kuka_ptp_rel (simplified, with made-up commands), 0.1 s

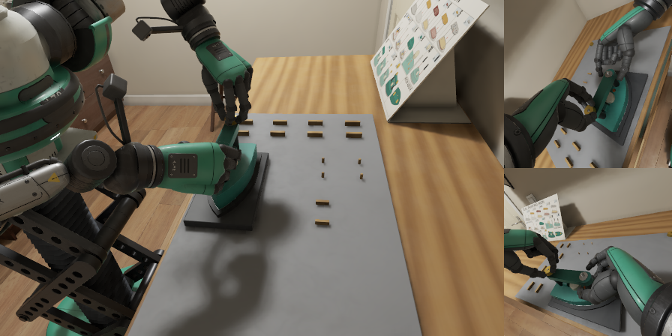R joints 95 72 -101 134 42 -23 109, 447 -47 120, 0 82 -58, 100 0 1, 26, tips 16 18 124, 15 75 126, 7 44 73, -10 40 63, -21 39 58. L joints 134 50 -118 127 82 -48 45, 443 57 141, 1 0 -100, -80 61 -1, 12, tips 17 -33 123, 24 -58 124, 5 -63 126, -10 -43 56, -22 -42 51. Torso joints 230. Base. Camera 615 -492 442, -19 78 -60, 98 18 -9

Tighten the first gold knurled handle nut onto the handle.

R: PTP_REL {A1 0.09, A2 0.01, A3 -0.03, A4 -0.02, A5 0.17, A6 0.01, A7 -0.12}
R: GRIP(26.0)
L: GRIP(0.6)
